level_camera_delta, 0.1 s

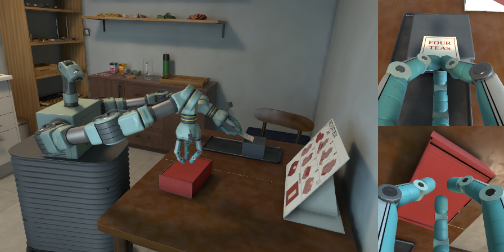R 12 476 946, 0 100 0, -91 0 42, 18, tips 0 -17 147, 15 9 146, -14 8 147. L 275 502 1336, 83 50 -26, -2 -43 -90, 0, tips 0 6 146, 6 -4 145, -7 -5 145. Base. Camera 620, 1 34 94, 100 -4 0

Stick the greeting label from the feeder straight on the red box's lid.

R500500500500500500501t500499500i500500500m500500500 L495480501500500500500t500494497i495503497m505505497 B500500500
